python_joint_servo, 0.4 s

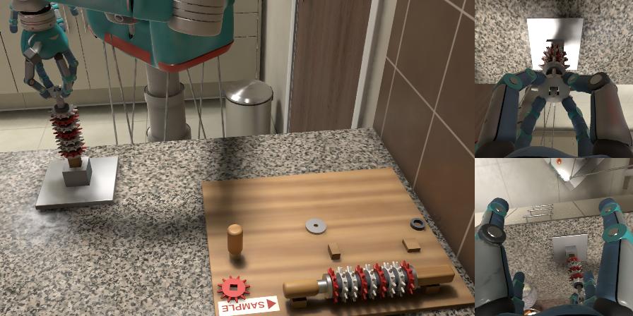R joints 100 13 -52 86 97 -110 5, 350 60 1178, 0 0 -100, 0 100 0, 126, tips 0 -73 123, 72 0 123, 0 72 123, -72 0 123. L joints 86 67 -65 102 -77 98 62, 449 272 1122, -2 0 -100, 99 11 -2, 34, tips 0 24 123, 24 0 123, 0 -24 123, -24 0 123. Torso joints 499. Base. Camera 801 1115 1568, -57 -57 -59, -70 71 0
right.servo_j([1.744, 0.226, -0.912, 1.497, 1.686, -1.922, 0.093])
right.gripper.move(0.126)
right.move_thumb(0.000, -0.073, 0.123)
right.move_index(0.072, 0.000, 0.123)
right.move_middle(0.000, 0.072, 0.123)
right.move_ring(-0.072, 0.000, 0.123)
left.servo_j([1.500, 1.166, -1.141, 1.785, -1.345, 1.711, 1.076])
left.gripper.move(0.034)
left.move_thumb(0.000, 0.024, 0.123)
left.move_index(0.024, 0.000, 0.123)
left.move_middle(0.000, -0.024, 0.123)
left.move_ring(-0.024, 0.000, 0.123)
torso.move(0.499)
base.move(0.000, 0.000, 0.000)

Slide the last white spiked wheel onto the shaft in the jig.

left.servo_j([1.492, 1.165, -1.144, 1.790, -1.351, 1.702, 1.077])
left.gripper.move(0.020)
left.move_thumb(0.000, 0.010, 0.117)
left.move_index(0.004, 0.002, 0.114)
left.move_middle(0.000, -0.004, 0.113)
left.move_ring(-0.004, 0.002, 0.114)
